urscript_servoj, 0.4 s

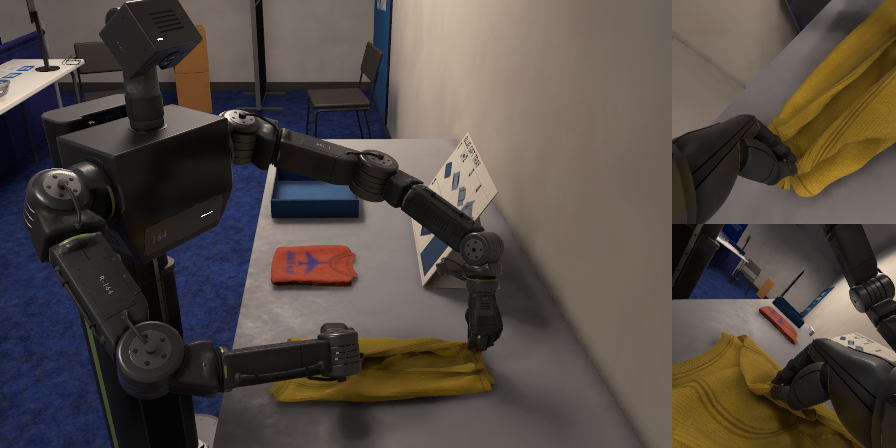R joints 57 15 -77 72 115 -71 -85, 418 73 50, -20 26 -94, -56 76 33, 0, tips 12 32 104, 18 42 105, 3 40 106, -10 38 102, -23 40 92. L joints 70 38 -83 51 100 -57 -47, 626 285 38, -12 16 -98, -59 78 20, 0, tips 13 -31 105, 18 -43 106, 3 -41 104, -10 -39 102, -23 -40 92. Torso joints 732. Base. Camera 939 -651 808, -51 73 -46, 82 58 1
servoj([0.9983, 0.2581, -1.3382, 1.2535, 2.0090, -1.2479, -1.4822]) # right
rq_move(255) # right
set_thumb([0.012, 0.032, 0.104]) # right
set_index([0.018, 0.042, 0.105]) # right
set_middle([0.003, 0.040, 0.106]) # right
set_ring([-0.010, 0.038, 0.102]) # right
set_little([-0.023, 0.040, 0.092]) # right
servoj([1.2246, 0.6619, -1.4476, 0.8909, 1.7465, -1.0024, -0.8279]) # left
rq_move(255) # left
set_thumb([0.013, -0.031, 0.105]) # left
set_index([0.018, -0.043, 0.106]) # left
set_middle([0.003, -0.041, 0.104]) # left
set_ring([-0.010, -0.039, 0.102]) # left
set_little([-0.023, -0.040, 0.092]) # left
set_torso([0.732])
set_base([0.000, 0.000, 0.0000])

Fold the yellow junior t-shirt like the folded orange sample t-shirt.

servoj([0.9852, 0.2570, -1.3317, 1.2284, 2.0122, -1.2565, -1.5136]) # right
set_thumb([0.018, 0.069, 0.081]) # right
set_index([0.014, 0.019, 0.092]) # right
set_middle([0.005, 0.027, 0.099]) # right
servoj([1.2172, 0.6615, -1.4477, 0.8882, 1.7431, -0.9979, -0.8314]) # left
set_thumb([0.019, -0.071, 0.080]) # left
set_index([0.016, -0.020, 0.093]) # left
set_middle([0.004, -0.032, 0.099]) # left
set_base([0.000, 0.000, -0.0004])
